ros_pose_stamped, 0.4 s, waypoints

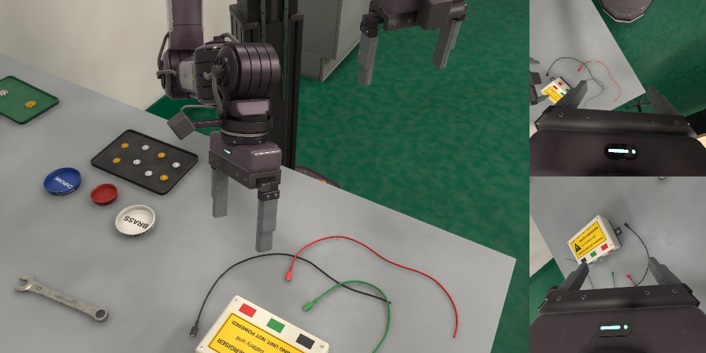R 570 -297 960, 38 -20 -90, -92 -24 -33, 110. L 503 -29 1112, 0 0 -100, 0 100 0, 110. Camera 993 -419 1476, -67 25 -70, 35 94 0
right_pose: {position: {x: 0.5701, y: -0.2966, z: 0.9598}, orientation: {x: -0.756, y: 0.617, z: -0.215, w: 0.040}}
right_gripper: {position: 0.1100}
left_pose: {position: {x: 0.5028, y: -0.0292, z: 1.1121}, orientation: {x: 0.000, y: -1.000, z: -0.001, w: 0.001}}
left_gripper: {position: 0.1100}

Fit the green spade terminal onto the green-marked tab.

right_pose: {position: {x: 0.5658, y: -0.2513, z: 0.9615}, orientation: {x: -0.800, y: 0.579, z: -0.150, w: 0.054}}
left_pose: {position: {x: 0.5028, y: -0.0293, z: 1.1120}, orientation: {x: 0.000, y: -1.000, z: -0.001, w: 0.001}}
